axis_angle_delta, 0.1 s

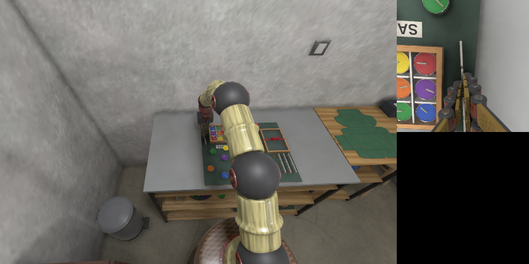R 729 -100 41, 0 1 -100, 17 98 1, 2. Base. Camera 55 166 943, 60 -20 -77, -31 -95 0

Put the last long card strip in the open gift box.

position: -1.4 -1.0 3.4; rotation: -0.03 -0.05 -1.00 7.5; gripper: 0.0
base: 0.0 0.0 0.0
